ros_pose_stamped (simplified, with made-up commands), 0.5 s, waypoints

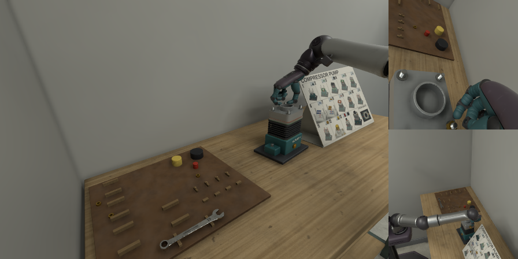R 657 -222 173, 0 0 -100, 55 84 0, 8, tips 18 30 107, 18 63 108, 6 44 74, -10 41 65, -21 39 60. Base. Camera 183 429 417, 82 -42 -40, -48 -87 -9
pose: {position: {x: 0.6566, y: -0.2217, z: 0.1726}, orientation: {x: 0.286, y: 0.958, z: -0.002, w: 0.002}}
gripper: {position: 0.0082}
thumb: {thumb_x: 0.0175, thumb_y: 0.0303, thumb_z: 0.1065}
index: {index_x: 0.0177, index_y: 0.0635, index_z: 0.1077}
middle: {middle_x: 0.0061, middle_y: 0.0436, middle_z: 0.0742}
ring: {ring_x: -0.0099, ring_y: 0.0406, ring_z: 0.0654}
little: {little_x: -0.0210, little_y: 0.0394, little_z: 0.0595}
base: {forward: 0.0000, left: 0.0000, turn_left: 0.000}

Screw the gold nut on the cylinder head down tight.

pose: {position: {x: 0.6563, y: -0.2218, z: 0.1727}, orientation: {x: 0.281, y: 0.960, z: -0.003, w: 0.001}}
gripper: {position: 0.0007}
thumb: {thumb_x: 0.0175, thumb_y: 0.0353, thumb_z: 0.1065}
index: {index_x: 0.0187, index_y: 0.0585, index_z: 0.1077}
middle: {middle_x: 0.0060, middle_y: 0.0438, middle_z: 0.0746}
ring: {ring_x: -0.0099, ring_y: 0.0406, ring_z: 0.0656}
little: {little_x: -0.0207, little_y: 0.0395, little_z: 0.0595}
base: {forward: 0.0000, left: 0.0001, turn_left: 0.000}
